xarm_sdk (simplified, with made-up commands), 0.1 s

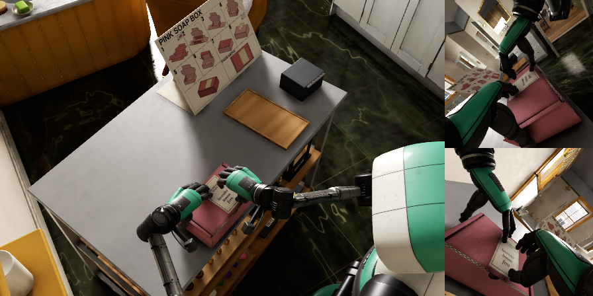R 542 -37 834, 37 -15 -92, 92 -3 38, 44, tips 15 17 124, 21 76 125, 4 75 125, -13 77 121, -27 78 109. L 594 58 804, 9 -30 -95, 2 95 -30, 96, tips 15 13 123, 21 -106 124, 4 -106 125, -12 -106 121, -28 -104 102. Base. Camera 172 475 1904, 36 -47 -81, -80 -60 -1
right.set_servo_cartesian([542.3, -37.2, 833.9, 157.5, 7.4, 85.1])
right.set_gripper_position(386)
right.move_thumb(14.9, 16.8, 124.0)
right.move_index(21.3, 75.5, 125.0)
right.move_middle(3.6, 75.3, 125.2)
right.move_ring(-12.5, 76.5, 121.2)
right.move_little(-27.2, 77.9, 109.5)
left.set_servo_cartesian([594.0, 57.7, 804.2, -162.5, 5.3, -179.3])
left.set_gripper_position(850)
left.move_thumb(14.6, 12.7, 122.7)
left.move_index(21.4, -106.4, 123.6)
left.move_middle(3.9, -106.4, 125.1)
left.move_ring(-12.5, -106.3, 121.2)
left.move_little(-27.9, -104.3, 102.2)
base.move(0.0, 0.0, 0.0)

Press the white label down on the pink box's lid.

right.set_servo_cartesian([543.8, -37.6, 830.0, 157.7, 7.5, 85.1])
right.set_gripper_position(392)
right.move_thumb(15.9, 16.6, 123.7)
right.move_index(21.2, 75.0, 125.0)
right.move_middle(3.7, 74.8, 125.2)
right.move_ring(-12.5, 76.6, 121.2)
right.move_little(-27.1, 77.6, 109.5)
left.set_servo_cartesian([593.9, 59.8, 792.9, -164.8, 4.5, -179.4])
left.set_gripper_position(791)
left.move_thumb(14.7, 12.6, 122.7)
left.move_index(21.4, -106.3, 123.6)
left.move_middle(3.9, -93.5, 127.4)
left.move_ring(-12.4, -106.5, 121.2)
left.move_little(-27.6, -103.7, 102.6)
